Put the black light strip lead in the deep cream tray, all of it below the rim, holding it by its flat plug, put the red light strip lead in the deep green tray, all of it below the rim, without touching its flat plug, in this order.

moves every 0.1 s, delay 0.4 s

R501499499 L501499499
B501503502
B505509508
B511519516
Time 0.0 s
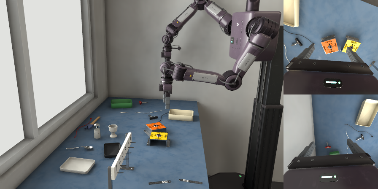C516 R546589726500600500502500400110e606469734 L535618600500600500502500400110e622579590

B516529524
B520537531
B523544537
B526551543
B527555546
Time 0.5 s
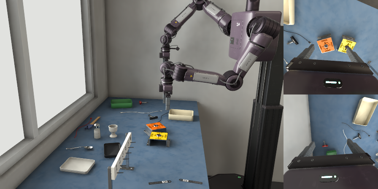C516 R541589718500600499505499400110e602469728 L534618591500600499505499400110e621579585

B528557548
B529558549
B530559549
B529556547
B527553545
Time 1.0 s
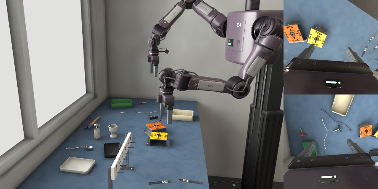C516 R519589673500600500519500402110e577469691 L530618547500600500519500402110e618579552

B524547540
B521541534
B517533528
B513524521
B508515513
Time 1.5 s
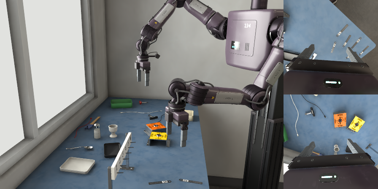C516 R501589607501600500538500408110e556469641 L536618485500600500538500408110e621579512

B503506505
hold
hold
hold
hold
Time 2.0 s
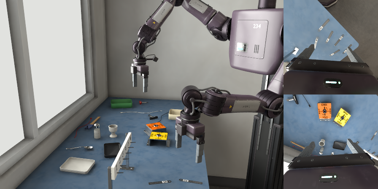C516 R498589578500600500546500411110e548469613 L543618460500600500546500411110e626579491

hold
hold
hold
hold
hold
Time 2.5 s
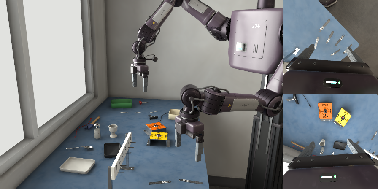C516 R497589580500600500546500411110e548469613 L543618461500600500546500411110e625579491

hold
R501503499e498506497 L501504499e498503498
R502510499e498513497 L501510498e498509498
R502517499e498519497 L502517499e498516498
R501522500e497524497 L501522500e498519498
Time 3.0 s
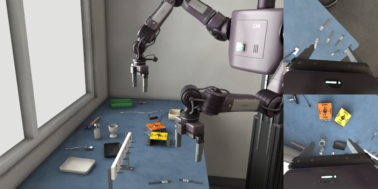C516 R497589580500600500546500411110e548469613 L543618461500600500546500411110e625579490

R501525500e496526497 L501526500e499520497
R502522500e497524497 L501522500e499519497
R502518500e498521497 L502519500e498519498
R502518500e498522497 L502519500e498519498
R502519499e498522497 L502519500e498519498
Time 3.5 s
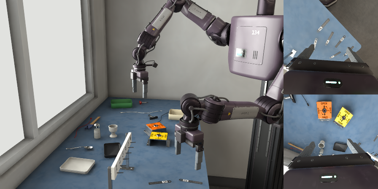C516 R497598579500600500546500411110e547476612 L543627461500600500546500411110e625585490

R501519499e498522497 L501519500e497519498
R501519500e498522498 L501519500e497519498
R502518500e498522498 L501519500e498519498
R502516500e499520498 L502517499e497519499
R502511500e501517498 L502512499e496517500
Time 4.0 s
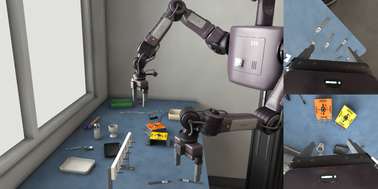C516 R497610579500600500546500411110e547488612 L543639461500600500546500411110e626597490

hold
hold
R501499499
hold
hold
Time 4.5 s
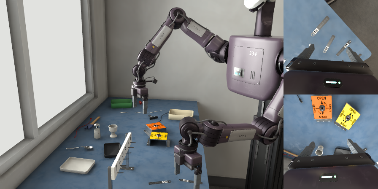C516 R497618579500600500546500411110e548498613 L543648461500600500546500411110e625607490

R507503511500498500460e499507512
R513508525500495500460e502512529
R518512538500493500460e506519543
R522514546500492500500e511518545
R524516549500491500500e514511537
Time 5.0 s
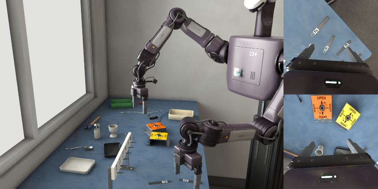C516 R498618580500600500546500411110e548498613 L543648461500600500546500411110e625608490

R523516549501491500460e516506529
R523517547501491500460e516505524
R523520546501491500460e515506522
R521527543501491501472e508510516
R518534537500491500500e501515511
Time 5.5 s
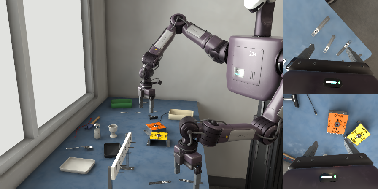C516 R508626603500600499559499419081e553506635 L543647461500600500546500411110e625608491

R514539527500493500500e494524508
R509539518501495500500e490527505
R506532511501496501500e491524503
R504522506500497501500
R503511502
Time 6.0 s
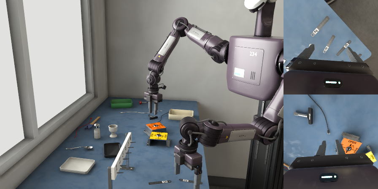C516 R518642626500600500572499430032e560510646 L543647461500600500546500411110e625608490

hold
hold
hold
hold
hold
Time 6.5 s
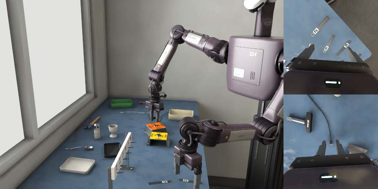C516 R520655630500600500575500434032e557521648 L543648461500600500546500411110e625608490

R502498500
R502497499
hold
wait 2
R501500500500499500500
R501502499
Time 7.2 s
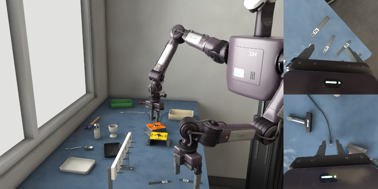C516 R520655630500600500575500434032e557521648 L543648461500600500546500411110e625608490

R501504498500499500500
R501504498500499500500
R501504499500499500500
R502503500
R502502500
R501502500
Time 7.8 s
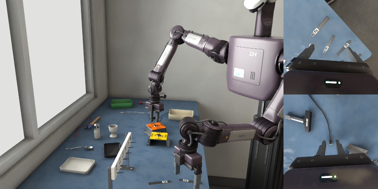C516 R520656629500600500576500435032e556522648 L543648461500600500546500411110e625608490

R501502500
R501502499
R501502499
R502502500
R502503500
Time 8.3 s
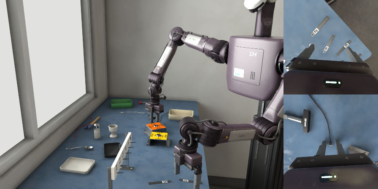C516 R520659630500600500577500436032e556524648 L543648461500600500546500411110e625608490

R502499500
hold
hold
R501499500
hold
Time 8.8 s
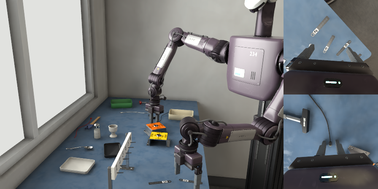C516 R520659629500600500577500436032e555525648 L543648461500600500546500411110e625608490

hold
R501499500500500500468
hold
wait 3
R502498500
hold
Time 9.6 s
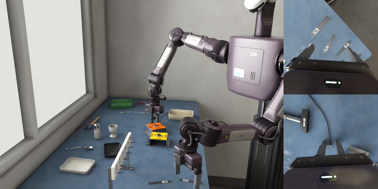C516 R520659629500600500577500436026e555525648 L543648461500600500546500411110e625608490

hold
hold
hold
hold
R502499500
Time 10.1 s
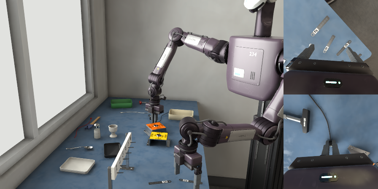C516 R520659629500600500577500436009e555525648 L543648461500600500546500411110e625608490

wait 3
R501488502500501500500
R500475505500503501500
R499462508500506501500e512471500
R498454512501508500500e513464495
R496450514501510499500e516464495
R494451515500512499500e518469496
R493452517500514500500e518472495
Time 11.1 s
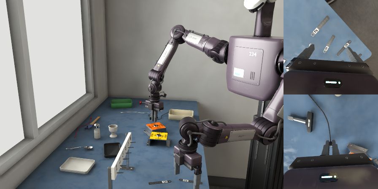C516 R520652631499600500574500433009e558521649 L543648461500600500546500411110e625608490

R494453517500514500500e518475495
R495452516500514500500e518477494
R495452516500514500500
R495452516500514500500
R495451514500515500500e516488498
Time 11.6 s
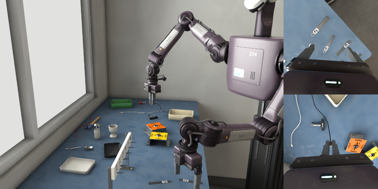C516 R516626639500600500558501418009e568502647 L543648461500600500546500411110e625608490

R497451508500519499500e516493502
R498451501500522500500e514499506
R501454496500523500500e513503509
R506459495500523500500e511502506
R515468499500524499500
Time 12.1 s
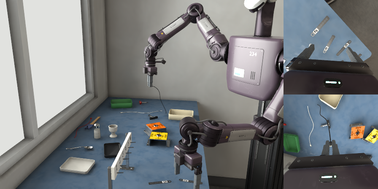C516 R513600648499600500532500405009e580491645 L543648461500600500546500411110e625608490

R524477506500524499500
R535489517500524500500
R542497527500523500500
R542502533500520500500
R535504532500515500500e525501502
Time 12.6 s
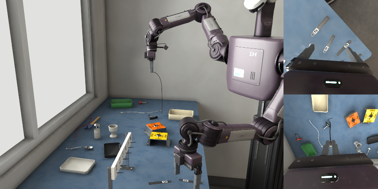C516 R516578647500600500488500401009e590490648 L543648461500600500546500411110e625608490

R517510519
R499515503501502499500
R488519496
R484520495500500500500
R483517495
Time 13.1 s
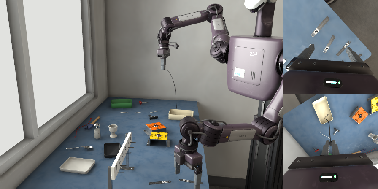C516 R535578663499600500453499412009e609491652 L543647461500600500546500411110e625608490

R484514496
R489515497
R494516499
R498514500
R499510501
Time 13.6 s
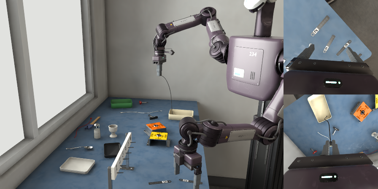C516 R527588661501600500453500412009e601495656 L542648461500600500546500411110e625608490

R501505500
hold
hold
hold
R512503499500502500500
